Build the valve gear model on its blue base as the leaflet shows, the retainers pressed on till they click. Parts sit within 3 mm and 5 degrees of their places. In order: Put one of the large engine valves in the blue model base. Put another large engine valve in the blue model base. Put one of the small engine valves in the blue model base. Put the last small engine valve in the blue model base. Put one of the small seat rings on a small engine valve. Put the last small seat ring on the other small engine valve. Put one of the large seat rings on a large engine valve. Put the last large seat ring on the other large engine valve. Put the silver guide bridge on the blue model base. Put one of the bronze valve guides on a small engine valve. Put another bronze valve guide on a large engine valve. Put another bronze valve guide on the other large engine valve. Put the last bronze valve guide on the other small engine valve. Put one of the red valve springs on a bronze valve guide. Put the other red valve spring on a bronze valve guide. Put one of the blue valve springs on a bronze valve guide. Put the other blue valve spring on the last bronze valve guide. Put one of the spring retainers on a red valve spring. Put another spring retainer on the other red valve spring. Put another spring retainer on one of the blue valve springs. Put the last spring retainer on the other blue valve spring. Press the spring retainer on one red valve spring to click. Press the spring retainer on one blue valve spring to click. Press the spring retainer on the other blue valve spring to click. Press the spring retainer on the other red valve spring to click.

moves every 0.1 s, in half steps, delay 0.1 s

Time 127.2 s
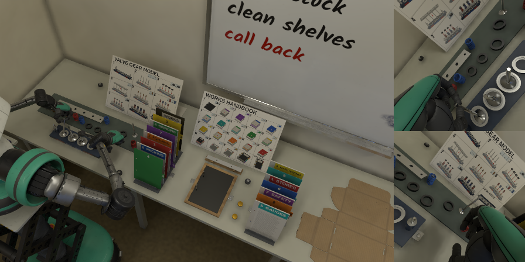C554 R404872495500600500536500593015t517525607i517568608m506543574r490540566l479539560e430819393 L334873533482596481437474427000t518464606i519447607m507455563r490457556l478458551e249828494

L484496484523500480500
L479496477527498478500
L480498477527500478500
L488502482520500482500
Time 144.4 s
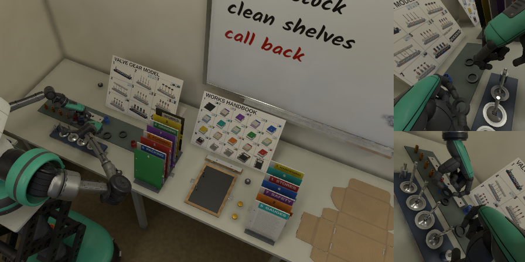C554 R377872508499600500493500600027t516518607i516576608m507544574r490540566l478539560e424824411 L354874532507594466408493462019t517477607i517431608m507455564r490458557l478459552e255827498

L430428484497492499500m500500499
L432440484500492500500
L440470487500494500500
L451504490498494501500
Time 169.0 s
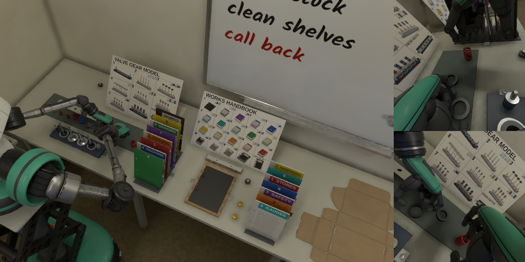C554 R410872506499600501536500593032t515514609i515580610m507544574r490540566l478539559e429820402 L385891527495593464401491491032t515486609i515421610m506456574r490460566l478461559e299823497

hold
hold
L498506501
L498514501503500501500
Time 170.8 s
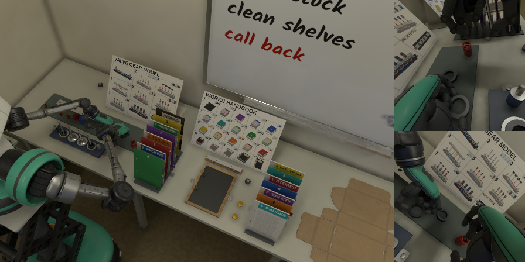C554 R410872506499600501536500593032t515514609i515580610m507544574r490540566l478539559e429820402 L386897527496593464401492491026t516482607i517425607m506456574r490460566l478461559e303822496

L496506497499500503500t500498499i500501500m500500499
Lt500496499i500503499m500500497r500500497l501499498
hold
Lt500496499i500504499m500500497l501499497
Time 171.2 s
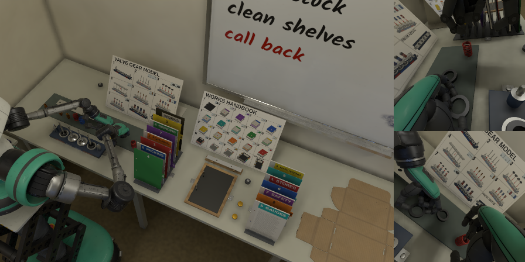C554 R409872506499600501536500593032t515514609i515580610m507544574r490540566l478539559e429820402 L386897527495593464401492491024t516481606i517426607m506456572r490460564l479461558e304822496

Li500504500m500500497r500500497l501500498
Lm500500497l500500498
L495498498499498503500m500500497r500500497l500500498
L493490499499494503500
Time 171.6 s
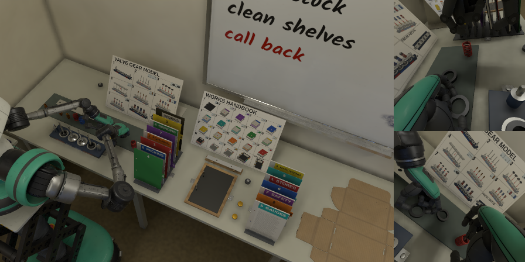C554 R409872506499600501536500593032t515514609i515580610m507544574r490540566l478539559e429820402 L386897527495593464401491491024t516480606i516426607m506456569r490460561l479460555e304822495

L488476500500488500500i501505499m500500497r500499497l500499498
L484462500499482498500m500500497l500499498
L477456496500474500500i500504499e420522512
L474454494500468500500i500504499m500499499r500499499l500499499e416518509
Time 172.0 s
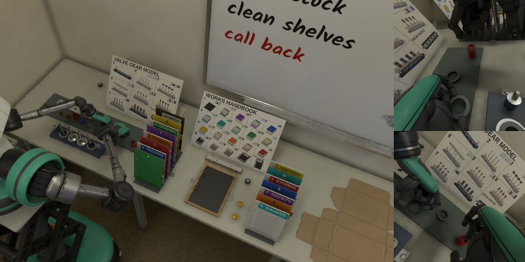C554 R410872506499600500536500593032t515514609i515580610m507544574r490540566l478539559e429820402 L383891527499593464402491480024t516480606i517426608m506456565r490459558l478459553e294826497

L471456493499466498500t500496499m500499499e421514502
L472456495499464498500i501505498r500499499l500499499
L472456495499464498500m500499499r500499499
L472458495499464498500
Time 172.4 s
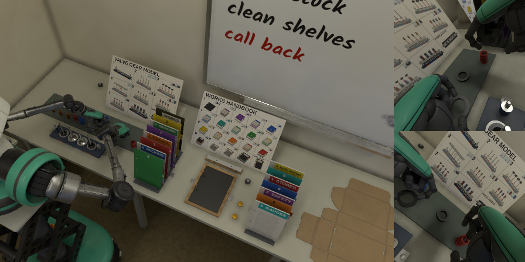C554 R410872506499600501536500593032t515514609i515580610m507544574r490540566l478539559e429820402 L378881526509594466411492455024t516480606i516426607m506455564r490458557l478458552e277829498

L472458495500464500500r500499499
L472458495498464501500
L472462495498464501500
L470468496500464500500
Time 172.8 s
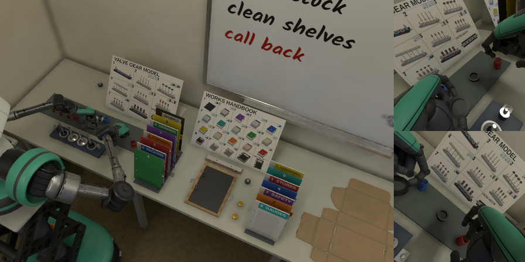C554 R409872506499600501536500593032t515514609i515580610m507544574r490540566l478539559e429820402 L372872525519593470427493432024t516480607i517426607m506455563r490457556l478458551e266831496

L472474495500464500500
L472480495500464500500
L472486495500464500500
L472488495500464500500
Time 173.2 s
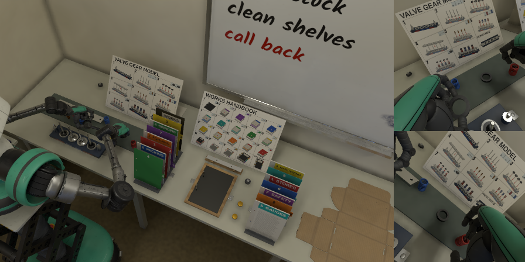C554 R409872506499600500536500593032t515514609i515580610m507544574r490540566l478539559e429820402 L366867524527593477448494415024t516480607i517426607m506455563r490457556l478458551e259833492

L474488494500464500500
L474488494500464500500
L474488494500464500500e492510486
L473490492500464500500
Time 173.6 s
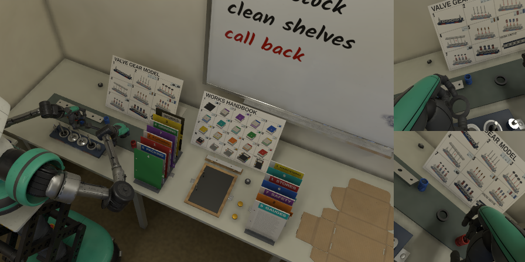C554 R409872506499600500536500593032t515514609i515580610m507544574r490540566l478539559e429820402 L360864524533593485473494404024t516480607i517426607m506455563r490457556l478458551e256836487

L473490492501466502500
L474488494501466502500
L474490494498464501500
L474490494498464501500
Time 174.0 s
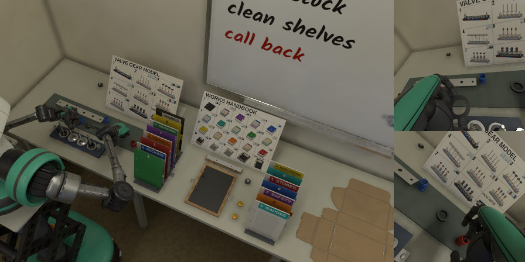C554 R409872506499600500536500593032t515514609i515580610m507544574r490540566l478539559e429820402 L354862523536593495499495400024t516480607i517426607m506455563r490457556l478458551e256839484

L474490494501464502500
L474492494501464502500
L477498492498464501500
L478508494499466503500
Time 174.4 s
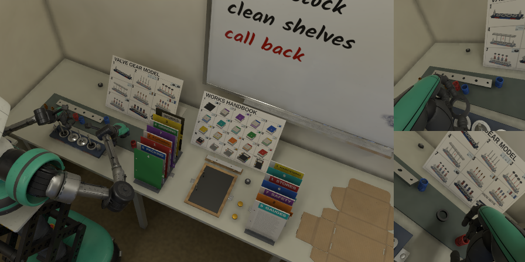C554 R410872506499600500536500593032t515514609i515580610m507544574r490540566l478539559e429820402 L349860522536593504523495403024t516480607i517426607m506455563r490457556l478458551e258841480

L479530495501472502500e505508484
L482554496501476502500t500497499e494508481
L487578498500482500500t500498499i500503499m500501501r500500501e492508477
L492592498498488501500t500499500m500501502r500501502l501501502e491508475
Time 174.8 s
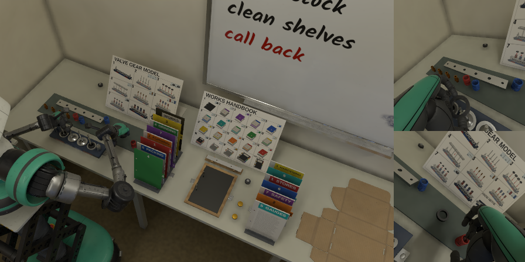C554 R410872506499600501536500593032t515514609i515580610m507544574r490540566l478539559e429820402 L344868521534593513546496411024t516480607i517427607m506455563r490457556l478458551e259843476

L496590497500494500500m500501503r500501503e493506479
L496576497500496500500t500498499l501501502
L497554499t500497499
L499534498i501504499r500500499
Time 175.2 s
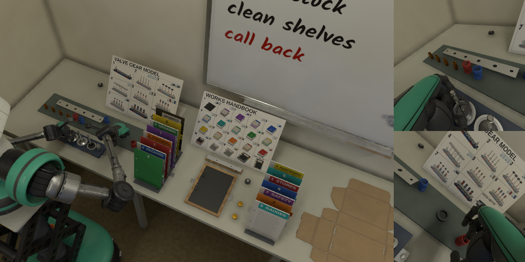C554 R410872506499600500536500593032t515514609i515580610m507544574r490540566l478539559e429820402 L343886521533594514550495413024t516480607i517427607m506456566r490458559l479459554e258845471

L499516498t500496499m500500499l500500499
Lt500498499i501503499
Li500502499m501500500l501500500
Lm500500501r500500501l500500501
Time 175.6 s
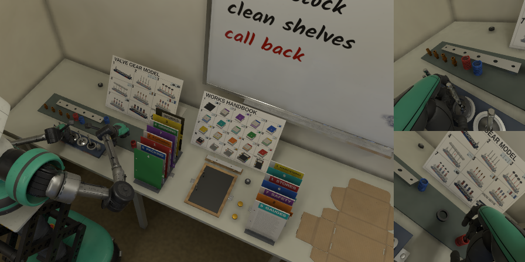C554 R409872506499600500536500593032t515514609i515580610m507544574r490540566l478539559e429820402 L343889521533593514550496413024t516480607i517427607m506456566r490458558l478459553e257845470

Lm500500502
L502504504r500500502l500500501
L505508504501498502500
L504508503
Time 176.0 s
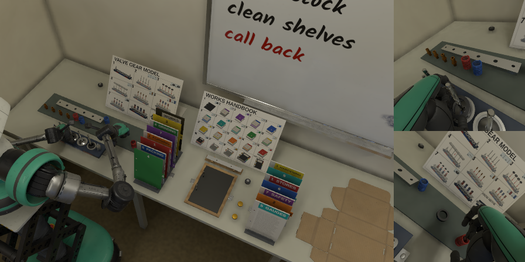C554 R409872506499600501536500593032t515514609i515580610m507544574r490540566l478539559e429820402 L343890521532594514550496414024t516480607i517426607m506456567r490458560l478459554e258845470

L503508501
L502504499
L501500497
L501500497
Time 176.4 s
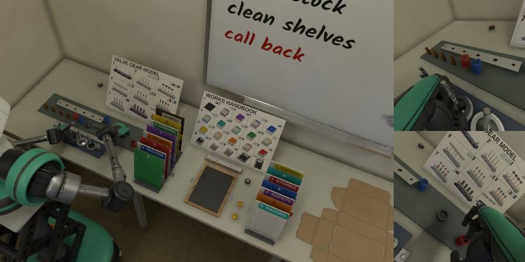C554 R410872506499600500536500593032t515514609i515580610m507544574r490540566l478539559e429820402 L344891521532594515551496414024t516480607i517426607m506456568r490458560l479459554e259846470

L502502499
hold
L500500500
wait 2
L499498498t500499500i500501500
Lt501500500i500501500
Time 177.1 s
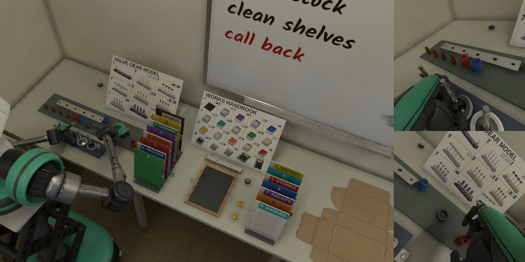C554 R409872506499600500536500593032t515514609i515580610m507544574r490540566l478539559e429820402 L344892521532594515551496414024t516480607i517426607m506456568r490458560l479459554e259846470

L500498500t500501500i500499500
Lt499502500i500498500
Lt498503500i500497500
L500498500t499504501i499496501m500500502r500500501l500501501
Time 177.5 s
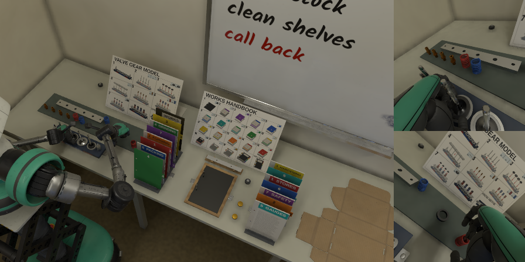C554 R410872506499600500536500593032t515514609i515580610m507544574r490540566l478539559e429820402 L344892521532594515551496414026t516482607i516425607m506456568r490458560l479459554e259846470

L500492500m500501504r500501503l500501503
L500486500m500501505r500502503l501502503
L500480500m500500504r500502503l501501503
L500480500m500500503r500500502l500500502
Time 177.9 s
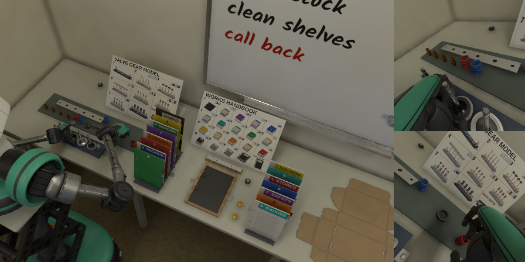C554 R410872506499600500536500593032t515514609i515580610m507544574r490540566l478539559e429820402 L344890521532594515551496414031t515485608i516422608m506457572r490460563l479461557e259846470

L500486500r500500502
Ll500500501
Ll500500501
hold
L499498498
R500504504499504503500 L499490498
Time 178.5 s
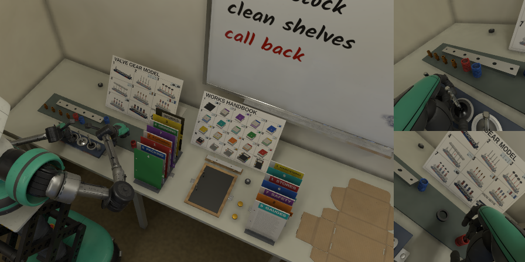C554 R409872506499600500536500593032t515514609i515580610m507544574r490540566l478539559e429820402 L344887521532594515551496414031t516485608i516422608m506457574r490460565l479461559e259846470

R499512514499508507500 L500476500
R498522526502514512500 L499456503500502500500e500494516
R500530537504520516500 L500438504e501492522
R499538544504524520500 L499422510499504503500
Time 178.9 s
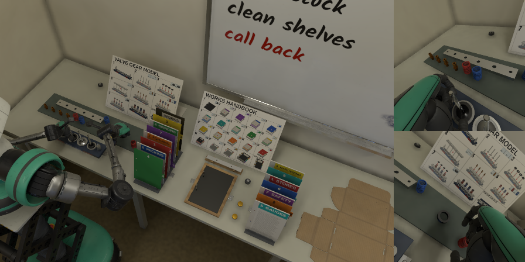C554 R409875509494600501541502591032t515514609i515580610m507544574r490540566l478539559e427822404 L344882521532594515550496414031t516485608i516422608m506457574r490460565l478461559e259845471

R498542547507526521500e473522533 L496414518497506504500
R497544545509528520500 L494424531497512506500
R497542545509528520500 L494444544496516509500
R498540542509526520500 L490472558498520513500
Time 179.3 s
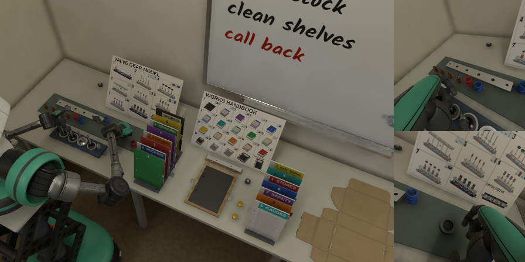C554 R409884519480598508557505582032t515514609i515580610m507544574r490540566l478539559e421827411 L343865525530595512546496411031t516485608i516422608m506457574r490460565l478461559e261843477

R499536539510522518500 L489494568496526514500
R497526529508516511500 L488510575497528515500
R498516517506510506500 L488518577498528517500
R499508507504506503500 L486522578498530517500e490470540
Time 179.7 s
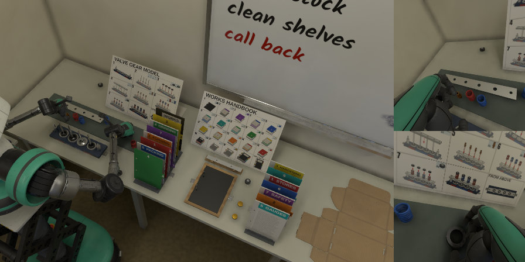C554 R408891527470594517568509573032t515514609i515580610m507544574r490540566l478539559e414831417 L341862537523597505532497405031t516485608i516422608m506457574r490460565l478461559e260838486

L488522577500530516500
L488522577501530515500
L488522575501530515500
L490520565503526514500
